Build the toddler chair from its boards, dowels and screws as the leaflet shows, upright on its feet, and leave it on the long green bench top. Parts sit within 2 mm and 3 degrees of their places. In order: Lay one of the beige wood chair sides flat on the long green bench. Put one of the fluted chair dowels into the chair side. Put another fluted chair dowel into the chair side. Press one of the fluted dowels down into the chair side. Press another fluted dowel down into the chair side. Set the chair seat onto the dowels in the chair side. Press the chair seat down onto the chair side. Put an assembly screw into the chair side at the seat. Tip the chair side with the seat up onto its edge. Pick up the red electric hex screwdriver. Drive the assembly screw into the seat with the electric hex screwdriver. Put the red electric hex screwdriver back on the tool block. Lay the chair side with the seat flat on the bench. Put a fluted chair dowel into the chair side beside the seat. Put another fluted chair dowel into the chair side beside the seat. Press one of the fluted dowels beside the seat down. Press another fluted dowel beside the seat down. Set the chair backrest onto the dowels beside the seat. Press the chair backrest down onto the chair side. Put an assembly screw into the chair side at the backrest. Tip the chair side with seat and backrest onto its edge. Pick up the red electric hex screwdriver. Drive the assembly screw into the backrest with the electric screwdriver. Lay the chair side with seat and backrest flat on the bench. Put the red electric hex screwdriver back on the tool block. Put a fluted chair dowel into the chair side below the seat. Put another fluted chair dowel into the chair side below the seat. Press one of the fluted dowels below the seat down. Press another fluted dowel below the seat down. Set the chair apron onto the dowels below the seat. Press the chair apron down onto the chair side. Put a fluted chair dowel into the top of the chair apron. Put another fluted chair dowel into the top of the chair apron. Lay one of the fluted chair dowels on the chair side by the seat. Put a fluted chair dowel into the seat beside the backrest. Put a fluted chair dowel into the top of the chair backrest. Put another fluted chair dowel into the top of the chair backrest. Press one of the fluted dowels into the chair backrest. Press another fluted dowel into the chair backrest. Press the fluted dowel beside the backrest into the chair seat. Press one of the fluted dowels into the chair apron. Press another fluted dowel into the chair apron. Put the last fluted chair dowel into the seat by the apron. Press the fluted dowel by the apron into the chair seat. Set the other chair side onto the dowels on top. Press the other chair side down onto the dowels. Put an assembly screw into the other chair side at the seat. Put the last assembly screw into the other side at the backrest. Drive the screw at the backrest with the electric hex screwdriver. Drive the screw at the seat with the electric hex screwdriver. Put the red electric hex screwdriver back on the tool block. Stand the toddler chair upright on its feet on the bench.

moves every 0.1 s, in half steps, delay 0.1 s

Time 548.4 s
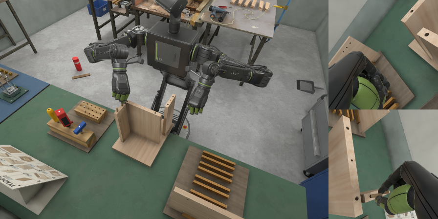C551 R458666394476597490536499407000t515537624i516555625m507545562r490543556l478542551e412653469 L545675389509600495557499582000t521456581i518453624m506457574r491460566l478461560e629645424

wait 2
R499498504
R498498506
hold
R499498504
hold
